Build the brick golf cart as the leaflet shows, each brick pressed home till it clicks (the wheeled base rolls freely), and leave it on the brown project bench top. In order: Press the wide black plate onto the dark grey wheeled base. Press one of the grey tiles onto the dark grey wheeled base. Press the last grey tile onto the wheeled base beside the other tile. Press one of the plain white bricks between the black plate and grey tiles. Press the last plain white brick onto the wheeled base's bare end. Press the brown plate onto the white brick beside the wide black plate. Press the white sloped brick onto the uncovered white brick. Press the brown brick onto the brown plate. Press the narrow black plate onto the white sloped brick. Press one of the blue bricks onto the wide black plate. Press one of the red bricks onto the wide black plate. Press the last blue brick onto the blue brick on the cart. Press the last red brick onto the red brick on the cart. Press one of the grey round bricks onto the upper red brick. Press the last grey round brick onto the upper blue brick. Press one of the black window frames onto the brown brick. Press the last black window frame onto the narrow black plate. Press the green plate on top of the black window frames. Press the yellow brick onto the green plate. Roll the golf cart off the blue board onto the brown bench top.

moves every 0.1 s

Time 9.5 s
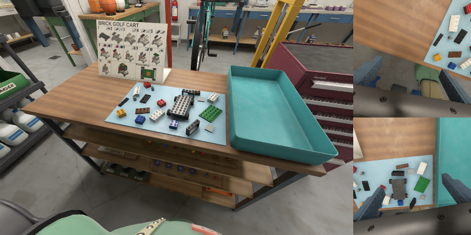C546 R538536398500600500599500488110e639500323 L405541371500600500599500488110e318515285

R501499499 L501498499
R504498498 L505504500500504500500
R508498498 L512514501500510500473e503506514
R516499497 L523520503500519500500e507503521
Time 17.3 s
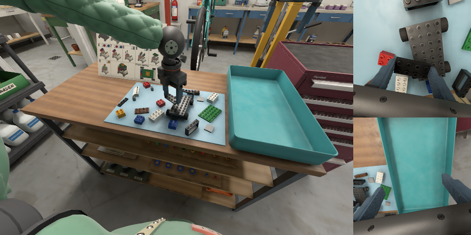C546 R594535391500600500599500489110e669512294 L496591362499600500576501435063e379492345

L514503470500467499500e522485503
L510504477500475500500
L506504485500484500500
L502506492
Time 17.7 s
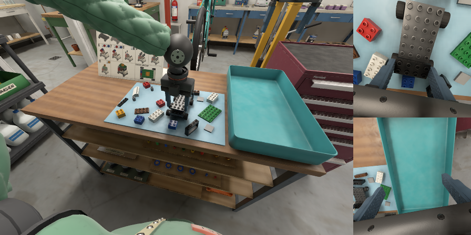C546 R594536391500600500599500489110e669512294 L500594353499600500595501468063e386486345

L499505498499498499500
L498503500
hold
hold
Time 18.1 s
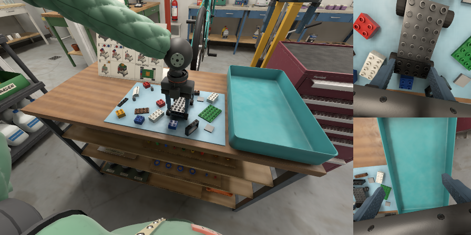C546 R594536391500600500599500489110e669511294 L501595352500600499595500469063e386487346

hold
hold
L499499499
L498498499
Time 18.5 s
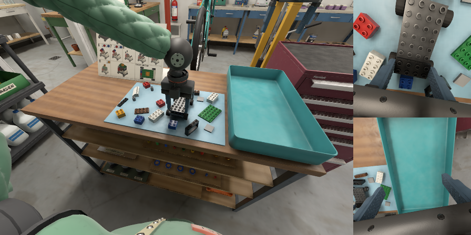C546 R594536391500600500599500489110e669512294 L501595352500600499595500469063e386487346

hold
L499498498501500500500
hold
L499499499
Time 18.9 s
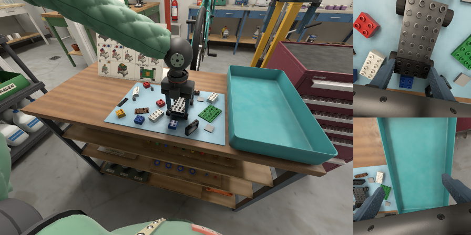C546 R594536391500600500599500488110e669512294 L500595352500600500595500469063e386486346

hold
L499500500
L499502499
L498504499
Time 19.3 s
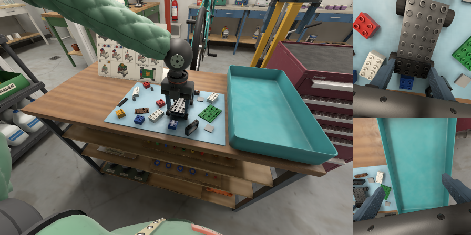C546 R594536391500600500599500489110e669512294 L500596352500600500595500469063e386487346

L499506499
L499509499
L499511499
L499507499
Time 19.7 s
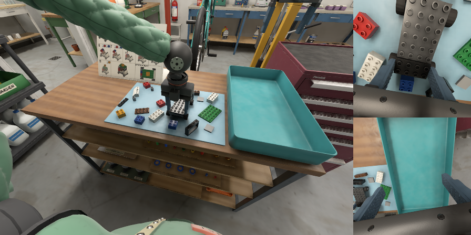C546 R594536391500600500599500488110e669512294 L500598352500600500595500469063e387488347

L499501499e504502503
L499500499
hold
L499499498
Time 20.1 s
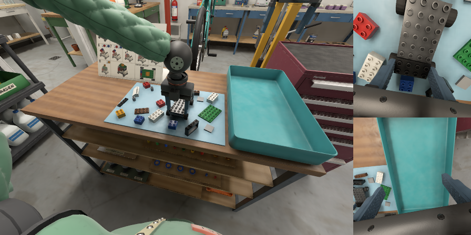C546 R594536391500600500599500489110e669512294 L500597352500600500595500469063e387487346

hold
hold
hold
hold
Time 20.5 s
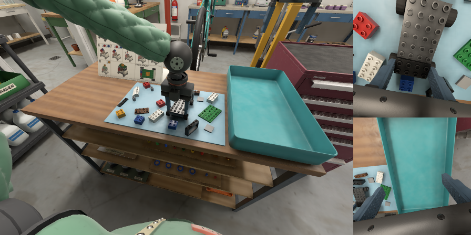C546 R594536391500600500599500489110e669512294 L500598352500600500595500469063e387487346

L499499499500500500510
hold
hold
hold
L499495499
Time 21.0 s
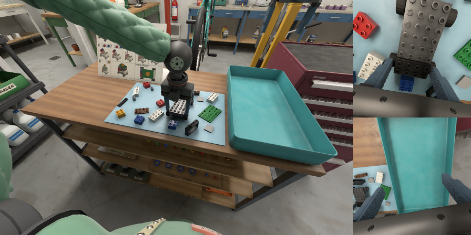C546 R594536391500600500599500488110e669512294 L500598352500600500595500469073e387487346

L499487499
L505483496500501500500
L515484491500503500500
L529489484500507500479e531494510
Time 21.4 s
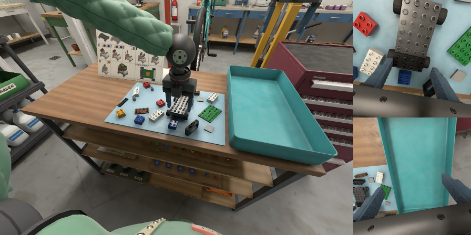C546 R594536391500600500599500489110e669512294 L503592350500600500595500468073e389485346

L544492476500511500500e548493515
L552496472500513500500e557496518
L552500471500513500500e559500518
L543505476500511499500e550504516
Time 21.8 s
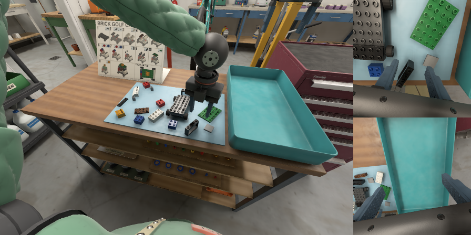C546 R594536391500600500599500488110e668511294 L523590340499600500587501451052e411481351

L529508483500508499500
L514512490500504499500
L505515495
L500516499
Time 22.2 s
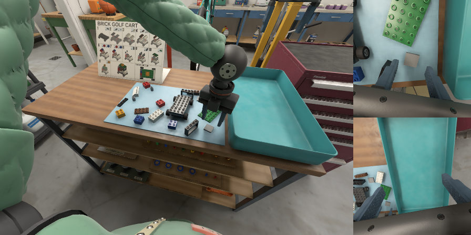C546 R593536391500600500599500489110e668511294 L532595335499600500584501445052e422483355

L499516499
L499512499
L499504499
hold
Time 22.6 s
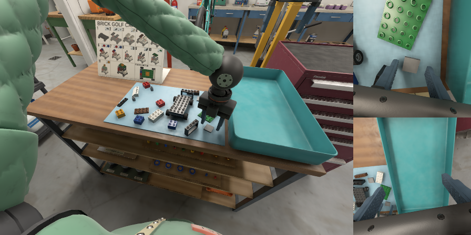C546 R593536391500600500599500488110e668511294 L532601335500600500584500445052e424485356

hold
hold
L499504499e504505504
L500509499500501500500e506508506
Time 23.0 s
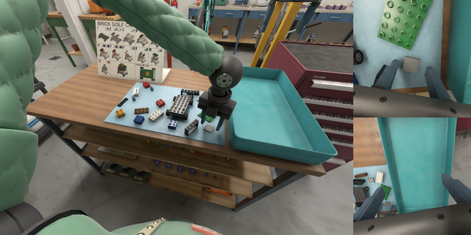C546 R593536391500600500599500489110e668511294 L532602335500600500584500445052e424485357

L500509499e506509506
L499505499500500500460e503508505
L499502499500500500460e502506504
L499500499500500500460
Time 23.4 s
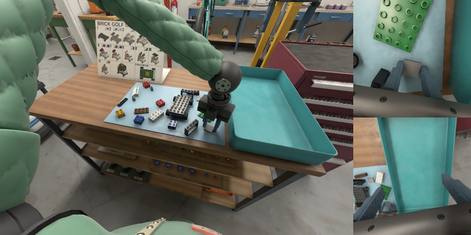C546 R593536391500600500599500488110e668511294 L532605335499600500583500444031e425487357

L499499499500500500490
L499498499500500499490
L499493499500500499490
L498488500500501500500
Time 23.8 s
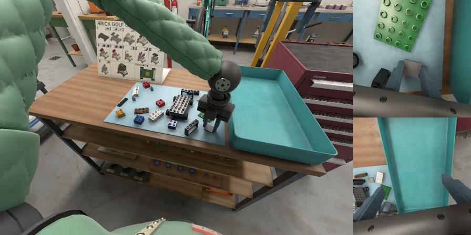C546 R593535391500600500599500489110e668511294 L532604335500600500583500444031e424486357

L495483505500507500500
L490480511500514500500
L483479520500524500500e470511501
L478481527500532500500e464516502
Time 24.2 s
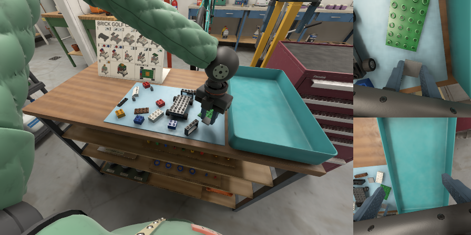C546 R593535391500600500599500489110e668511294 L528596340500600500570500428031e415487356

L476483530500536500500e463521503
L475486530500537500500e465523503
L476491529500537500500e469524503
L477497529501537500500e472526503
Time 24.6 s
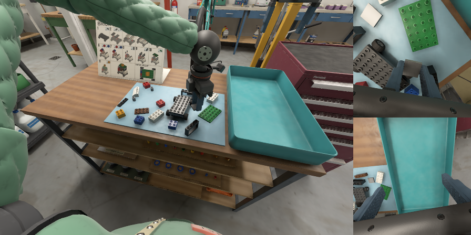C546 R594536391500600500599500488110e669512294 L518591353500600499522499402031e399496356

L477501528501536500500e476526503
L478503526501533500500e478524502
L483505520500525500500e486519503
L489506512500516501500e493515504
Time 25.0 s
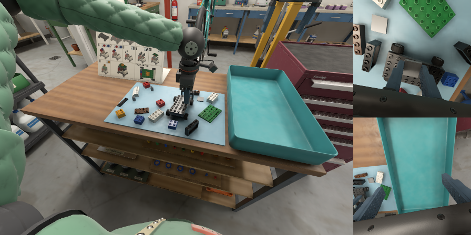C547 R594536391500600500599500489110e669512294 L510592364500600499476499403031e388504356

L495506505501508500500
L498505500
L499502499
hold
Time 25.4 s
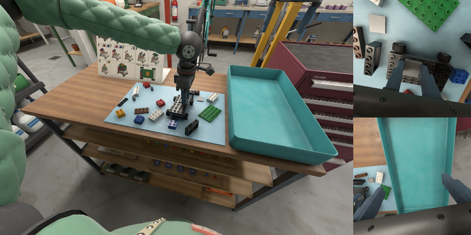C546 R594535390500600500599500488110e669512294 L509595366500600500469500405031e387506356

L499499499
hold
hold
L501499498
L502500498
